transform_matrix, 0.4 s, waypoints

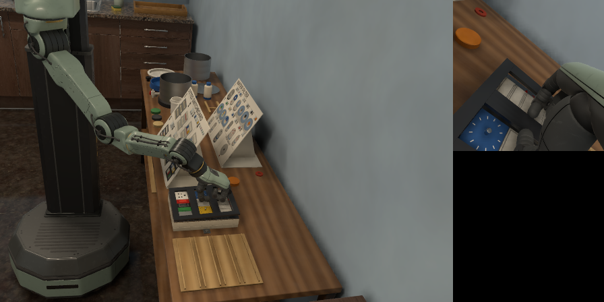R 521 612 53, 0 3 -100, -10 100 3, 10, tips 24 35 129, 24 75 131, 8 54 76, -13 52 67. Base. Camera 1659 372 927, -85 20 -49, 16 98 12
matrix: -0.995 -0.096 0.004 0.521 -0.096 0.995 0.026 0.612 -0.006 0.026 -1.000 0.053; gripper: 0.010; thumb: 0.024 0.035 0.129; index: 0.024 0.075 0.131; middle: 0.008 0.054 0.076; ring: -0.013 0.052 0.067
base: 0.000 0.000 0.000

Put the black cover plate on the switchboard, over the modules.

matrix: -0.995 -0.096 0.004 0.521 -0.096 0.995 0.027 0.612 -0.006 0.026 -1.000 0.055; gripper: 0.014; thumb: 0.023 0.032 0.129; index: 0.023 0.080 0.131; middle: 0.008 0.053 0.080; ring: -0.013 0.050 0.071
